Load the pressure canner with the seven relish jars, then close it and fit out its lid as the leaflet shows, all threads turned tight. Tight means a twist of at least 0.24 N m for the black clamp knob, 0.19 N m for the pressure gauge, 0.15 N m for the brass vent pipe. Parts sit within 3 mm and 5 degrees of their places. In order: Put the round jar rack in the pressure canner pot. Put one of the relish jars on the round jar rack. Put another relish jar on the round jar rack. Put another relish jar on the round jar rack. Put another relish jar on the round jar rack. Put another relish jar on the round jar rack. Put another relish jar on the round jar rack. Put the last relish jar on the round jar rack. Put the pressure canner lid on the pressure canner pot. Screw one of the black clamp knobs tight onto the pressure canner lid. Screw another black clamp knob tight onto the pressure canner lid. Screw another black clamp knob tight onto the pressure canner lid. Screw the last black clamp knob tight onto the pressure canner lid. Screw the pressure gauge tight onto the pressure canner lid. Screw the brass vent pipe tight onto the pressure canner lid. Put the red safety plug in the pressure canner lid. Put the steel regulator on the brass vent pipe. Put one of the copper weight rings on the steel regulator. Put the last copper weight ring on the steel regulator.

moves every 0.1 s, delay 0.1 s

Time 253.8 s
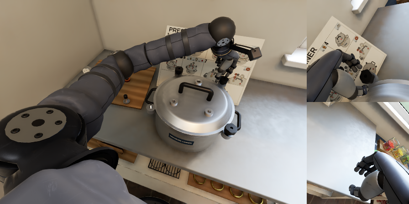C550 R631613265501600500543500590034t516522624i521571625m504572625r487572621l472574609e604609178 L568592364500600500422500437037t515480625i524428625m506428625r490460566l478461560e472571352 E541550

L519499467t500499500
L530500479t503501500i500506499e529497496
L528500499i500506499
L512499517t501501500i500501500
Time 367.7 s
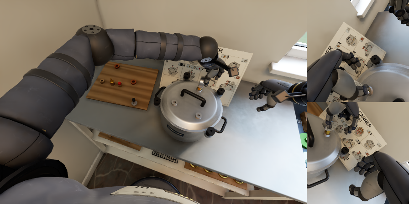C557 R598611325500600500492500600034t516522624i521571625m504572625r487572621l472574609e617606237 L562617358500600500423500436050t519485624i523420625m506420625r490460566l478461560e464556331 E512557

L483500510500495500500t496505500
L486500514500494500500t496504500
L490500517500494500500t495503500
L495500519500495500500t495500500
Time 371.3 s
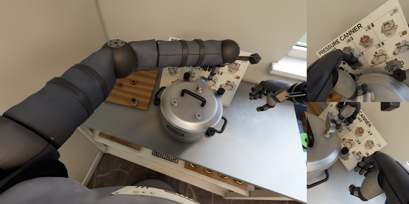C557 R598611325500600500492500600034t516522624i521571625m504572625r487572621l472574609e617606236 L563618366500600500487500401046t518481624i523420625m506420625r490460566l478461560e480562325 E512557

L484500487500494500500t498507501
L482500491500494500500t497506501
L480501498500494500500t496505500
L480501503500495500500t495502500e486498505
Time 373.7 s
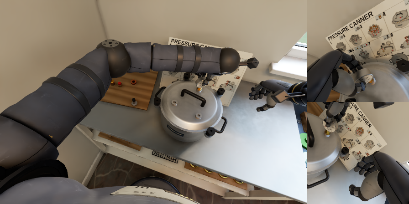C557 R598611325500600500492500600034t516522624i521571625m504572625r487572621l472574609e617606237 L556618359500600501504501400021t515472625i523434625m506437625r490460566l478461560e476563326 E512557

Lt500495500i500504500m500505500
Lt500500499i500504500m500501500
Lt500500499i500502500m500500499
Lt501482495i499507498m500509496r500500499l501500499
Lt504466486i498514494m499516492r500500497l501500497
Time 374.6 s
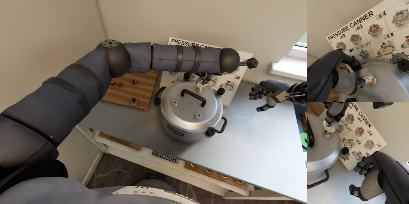C557 R598611325500600500492500600034t516522624i521571625m504572625r487572621l472574609e617606237 L556618359500600501504501400013t516468624i523439624m510440625r490460562l479461556e477563326 E512557

L500505500500508500500t505459478r500500497l500500498
L499505501499515500500
L498505501499522500500r500499497l500499498e479498507
L498505501499526500500e476498507
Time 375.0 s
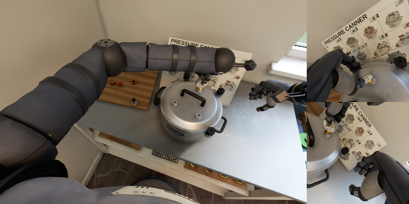C557 R598611325500600500492500600034t516522624i521571625m504572625r487572621l472574609e617606237 L556618359500600500489500401013t515467624i523438625m506440625r490460559l479460554e474563328 E512557

L498505501500528500500e476497507
L498505501500529500500r499499499l500499498e476498506
L498505502500528501500e480500504
L498505502499526501500
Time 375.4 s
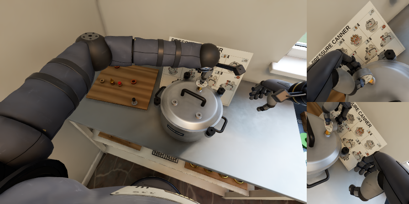C557 R598611325500600500492500600034t516522624i521571625m504572625r487572621l472574609e617606237 L556617359500600501447501415013t516467624i523438625m506440625r490459557l478459551e462560331 E512557

L498505502499524500500r500498499
L498505502500521500500
L498505502500518500500
L498505502500515500500t500460478i498522491m499518490
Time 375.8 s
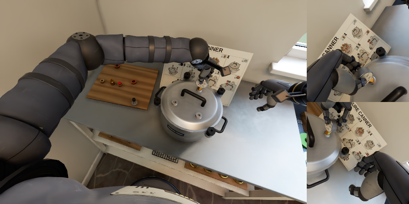C557 R598611325500600500492500600034t516522624i521571625m504572625r487572621l472574609e617606237 L556618360500600501424501435013t521467624i522437625m506442624r490457556l478459551e458561331 E512557

L499504501500510500500
L499504501500506501500t497460479m500517491
hold
Lt496460479m503515492
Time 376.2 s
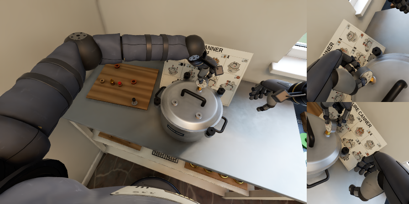C557 R598611325500600500492500600034t516522624i521571625m504572625r487572621l472574609e617606237 L556618360500600501418501443011t521467624i521436625m500445623r490457556l478459551e457561331 E512557

hold
Lt494460479
L500505499499502500500
L500505499499507500500t491459478
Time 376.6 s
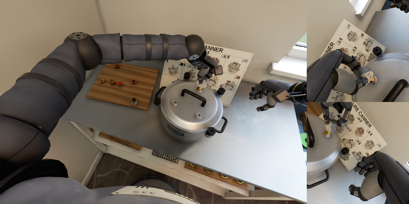C557 R598611325500600500492500600034t516522624i521571625m504572625r487572621l472574609e617606237 L556618360500600501418501443013t523467624i523437625m509442625r490457556l478459551e457561331 E512557

L500504499499513500500
L499504499500513501500
L499504499500510500500t490460478
L499504499499506500500e499499500
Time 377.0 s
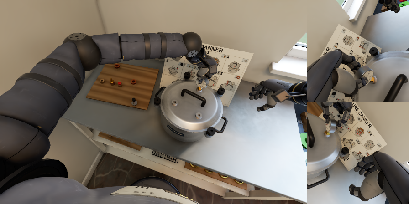C557 R598611325500600500492500600034t516522624i521571625m504572625r487572621l472574609e617606237 L556618360501600501410501456013t523467624i522437625m509442625r490457556l478459551e456561331 E512557

Lt489460478
hold
hold
L499504499500495501500
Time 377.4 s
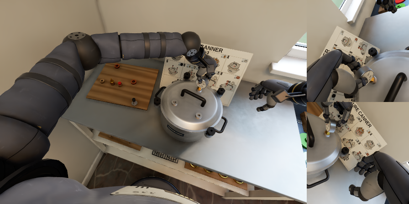C557 R598611325500600500492500600034t516522624i521571625m504572625r487572621l472574609e617606237 L556618360501600501409501458013t523467624i522437625m509442625r490457556l478459551e456561331 E512557

L499505498500487501500
L500505498499482501500
L500505499499479500500t490460478i498521492
L500505499499478500500
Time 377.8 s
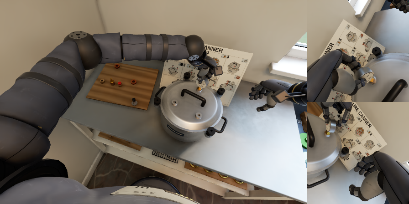C557 R598611325500600500492500600034t516522624i521571625m504572625r487572621l472574609e617606237 L556618360501600501422501437013t517468624i523438625m509440625r490457556l478459551e458560331 E512557

L500505499499478501500i498519492
L500504499500480501500
L500504500500483501500t497461479i497517493m495521489
L500504500500488500500e508499499
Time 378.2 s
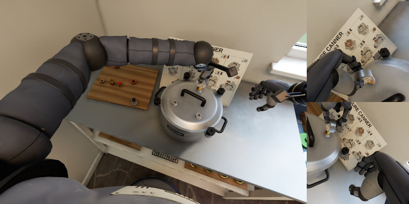C557 R598611325500600500492500600034t516522624i521571625m504572625r487572621l472574609e617606237 L556618359500600501442501419013t512467623i524440624m510438625r490457556l478459551e461561331 E512557

L499504500500492500500t501461480i497515494m495523488
L498504500499496501500
L498504501t504462481
hold
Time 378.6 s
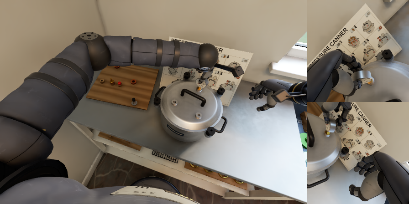C557 R598611325500600500492500600034t516522624i521571625m504572625r487572621l472574609e617606237 L557618359501600500450501413012t507467623i523441624m506438625r490457556l478459551e463560330 E512557

Lt507462481
L497504501500501501500
L497504501500506501500t508461481
L497504502499512501500
L496504502499517500500
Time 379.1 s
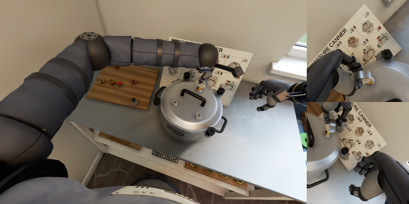C557 R598611325500600500492500600034t516522624i521571625m504572625r487572621l472574609e617606237 L557618359500600501447501415013t508467623i523440624m506438625r490457556l478459551e463560330 E512557

L496504502499521500500t508461480i498516494
L497504502500523500500
L498504502500523501500
L498504502500522501500
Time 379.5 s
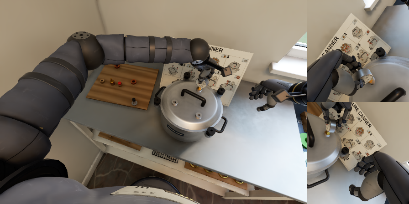C557 R598611325500600500492500600034t516522624i521571625m504572625r487572621l472574609e617606237 L556618359501600500426501433013t515468624i524438625m506440625r490457556l478459551e458560331 E512557

L498504502500521500500t500460479i497519492m499520489e497500501
L499504501500520500500
L499504501500518500500i496521492m499517491
L499504501500515501500
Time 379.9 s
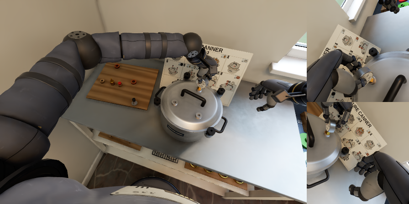C557 R598611325500600500492500600034t516522624i521571625m504572625r487572621l472574609e617606237 L556618360500600501409501460013t519468624i524437625m505443624r490457556l478459551e457561331 E512557

L499504501500512501500
L499504502500509500500t495460479i498523490m503515492
L499504502500506500500
Lt493460479i499524490
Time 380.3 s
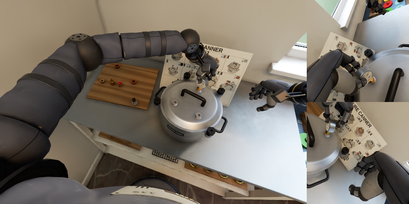C557 R598611325500600500492500600034t516522624i521571625m504572625r487572621l472574609e617606237 L556618360501600500404501472012t521467624i521436625m504444624r490457556l478459551e457562331 E512557

Lt490459478i499522490
Lt488459478i497521491
Li496520492
Lt492466485i497515495m496513494
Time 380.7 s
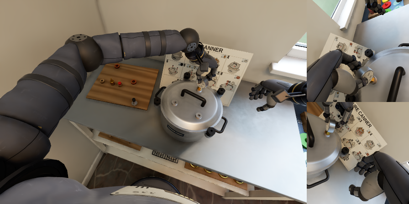C557 R598611325500600500492500600034t516522624i521571625m504572625r487572621l472574609e617606237 L556618360501600501404501474013t523468624i525437625m509443625r490457556l478459551e457562331 E512557

Lt496489497i500505499m499504498
Lt501501500i501500500m501499500
Lt501503500i502499500m501498500
Lt500503500i501497500m502497500
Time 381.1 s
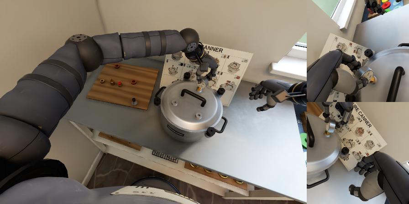C557 R598611325500600500492500600034t516522624i521571625m504572625r487572621l472574609e617606237 L556618360501600500403501474017t524470624i525434626m509441625r490457556l478459551e457562331 E512557

Lt499504500i501497500m501496500
Lt495511500i500488499m501484500r500502504l500500503
Lt494511500i500486499m499484500r500501503l500501503
Lt494508500i498491500m498489500r500502507l501502506
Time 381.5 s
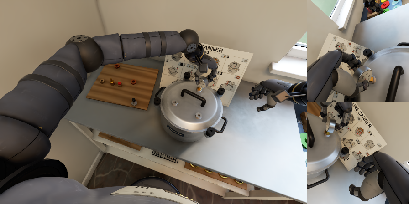C557 R598611325500600500492500600034t516522624i521571625m504572625r487572621l472574609e617606237 L556619360500600500403500475039t520480624i526423625m510428625r490459559l478459553e457563331 E512557

Lt496503500i498500500m497496500l500501504
Lt497501500r500500504l500500503
Lr500500502l500500502
Lr500500502
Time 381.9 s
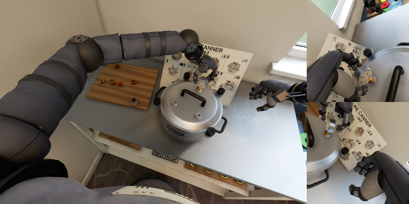C557 R598611325500600500492500600034t516522624i521571625m504572625r487572621l472574609e617606237 L556619360500600500403500475044t515483624i524423625m507424625r490460565l478460558e457563331 E512557

hold
Ll501500501
Lr500500501
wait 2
L500500499500493500500t500495500i500504500m499504500
L500500498500485500500
L500500498500478500500i500504500m500504500
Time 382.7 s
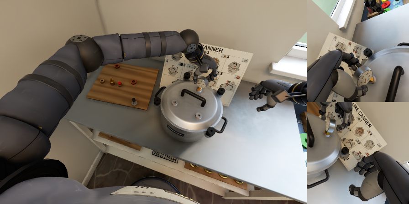C557 R598611325500600500492500600034t516522624i521571625m504572625r487572621l472574609e617606237 L556619360500600500405500468040t515481624i524425625m506426625r490460566l479460559e457562331 E512557

L500500498500475500500t500496500i500504500m500504500e502492501
L501500498500477500500i500504500m500504500
L501500498500482500500t500496500i500504500m500504500
L500499499500490500500t499496500i500503500m500504500
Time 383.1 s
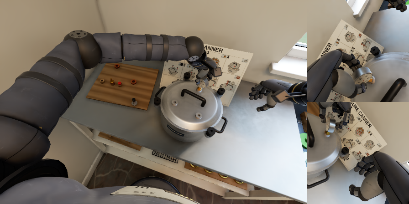C557 R598611325500600500492500600034t516522624i521571625m504572625r487572621l472574609e617606237 L556619359500600500420500440031t516476624i524430625m506431625r490460566l479460559e458560331 E512557

Lt499496500i500504500m500504500
Lt500496500m500504500
Lt500496500i500504500m500504500
L500500500500498500500t500496500i500504500m500504500
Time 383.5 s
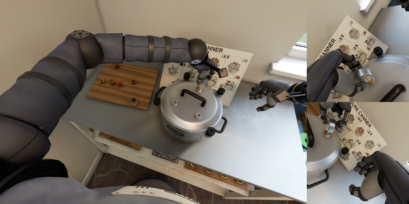C557 R598611325500600500492500600034t516522624i521571625m504572625r487572621l472574609e617606237 L556619359500600500424500435021t515471624i524434625m506436625r490460566l479460559e458559331 E512557

L500500500500495500500t500496500m500499500
L500501499500491500500t500501500i500504500
L500501499500488500500t501492498m500504499
L500500500500484500500t503476491i498510496m499513495r500500497l500500498e509498499
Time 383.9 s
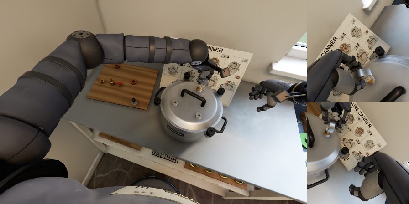C557 R598611325500600500492500600034t516522624i521571625m504572625r487572621l472574609e617606237 L556619359500600500430500428018t515470625i524437625m506435625r490460566l479460559e460560331 E512557

L500500500500480500500t505462482i497517493m499520491
L499500500500476500500t507459478i497519491m499522489r500500497l501500497
L499500500500473500500i497518492m499523488r500500497
L499499500500472500500i497517493m496524488r500500497l501500498e522501495
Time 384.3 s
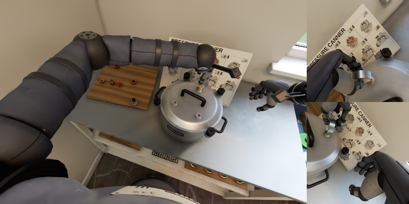C557 R598611325500600500492500600034t516522624i521571625m504572625r487572621l472574609e617606237 L556619359500600500455500411013t511467623i524441624m510435625r490460563l479460557e465560330 E512557

L498499501500471501500t513460479i497515494r500500497l500500498
L497499501500470501500r500500497l500500498e525510491
L498499500500470500500t515460478m493525488l500500498
L497500501500473500500t518460478m493526486r500499497l500499498
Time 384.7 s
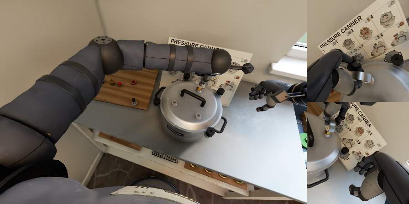C557 R598612325500600500492500600034t516522624i521571625m504572625r487572621l472574609e617606237 L557619359500600500490500401012t507466623i524443624m512435625r490460560l479460554e473562327 E512557

L496499500500478501500
L496500500500487501500
L499500500499495500500i497519492m500521489r499499499l500499499
hold
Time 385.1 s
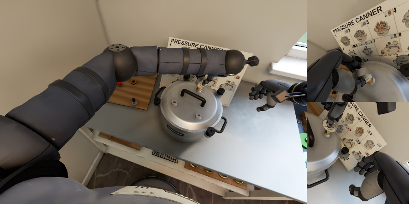C557 R598611325500600500492500600034t516522624i521571625m504572625r487572621l472574609e617606237 L556619359500600501521501402013t520467624i523438625m504440624r490459557l479459552e481564324 E512557

L501500500500500500500t503460478i497521491m501516492r500499499l500499499
L501500500
Lt501468485i498516494m502512494r500499499
Lt500488496i500506498m501504498r499500500
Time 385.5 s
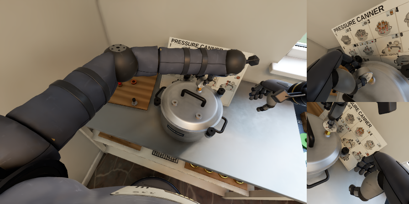C557 R598611325500600500492500600034t516522624i521571625m504572625r487572621l472574609e617606237 L556619359500600500522500402013t520467624i522438625m503441624r490458556l478458551e481564324 E512557

L501500501t500501500i500499500m499500500
Lt500502500i500498500m499498500
Lt500502500i500497500m499497500
Lt501503500i500496500m499496500
Lt498513500i501488500m501487501r500500503l500500503
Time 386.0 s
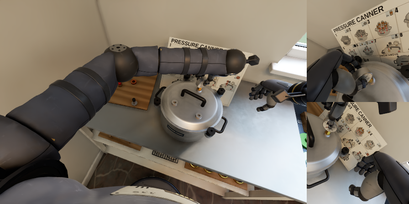C557 R598611325500600500492500600034t516522624i521571625m504572625r487572621l472574609e617606237 L556619359500600500522500402019t520471624i523435625m502438624r489458556l478458551e481564324 E512557

Lt496517500i501485500m502483501r501501504l501502505
Lt496513500i501489500m503486501r501501507l501503504
Lt497506500m503493500r500501505l501502504
Lr500501504l500501504
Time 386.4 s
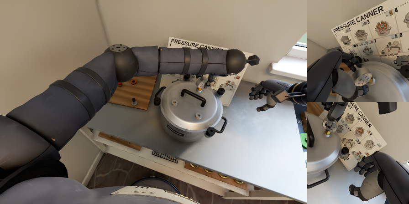C557 R598611325500600500492500600034t516522624i521571625m504572625r487572621l472574609e617606237 L556619359500600500522500402049t517485624i524421625m504422625r490459561l479460555e481564324 E512557

Lt499500500m501499500r500500502l500500503
Lr500500502
hold
L500499501
L501499502
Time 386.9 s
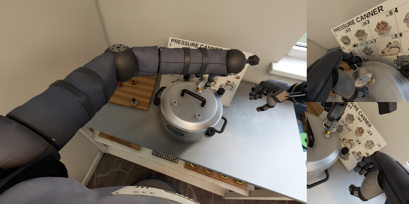C557 R598611325500600500492500600034t516522624i521571625m504572625r487572621l472574609e617606237 L556619359500600500521500402052t516487624i524420625m506420625r490460566l478461559e481564324 E512557

L501498503
L501498503
L501498503
L501498503
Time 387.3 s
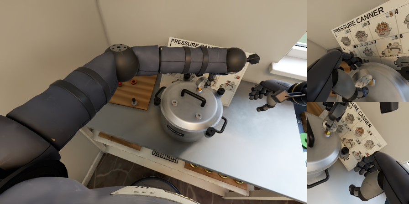C557 R598611325500600500492500600034t516522624i521571625m504572625r487572621l472574609e617606237 L557618360500600500522500402052t516487624i524420625m506420625r490460566l478461559e482564324 E512557

L501498504
L506499507500503500500
L512500510500506500500
L511500513500508500500
